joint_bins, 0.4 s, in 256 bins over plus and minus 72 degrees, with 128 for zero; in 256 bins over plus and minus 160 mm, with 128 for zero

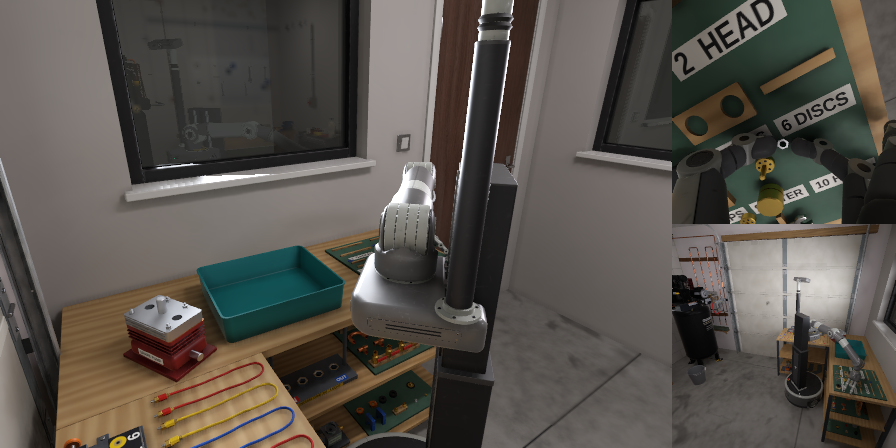R joints 90 80 -2 40 -17 71 51, 47 -749 15, 0 0 -100, -95 -30 0, 17, tips 0 -21 157, 30 124 157, 0 19 160, -30 124 157. Torso joints 835. Base. Camera 9 858 753, 24 -90 -35, -97 -25 0

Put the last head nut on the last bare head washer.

128 128 128 129 128 128 128 7 128 130 129 128 128 128 128 125 129 128 128 128 128 128 128 128
